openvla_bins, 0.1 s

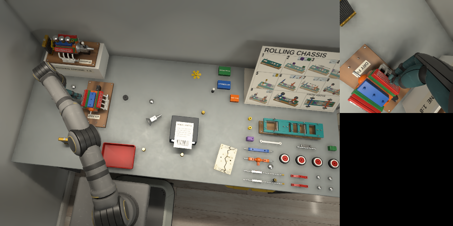R -401 -74 1130, 70 29 65, -70 9 71, 0, tips 11 39 104, 18 42 105, 4 43 105. Base. Camera 1153, 0 -31 -95

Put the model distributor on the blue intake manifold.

127 127 128 128 128 128 0 128 128 128 128 128 128 128 128 128 128 128 128
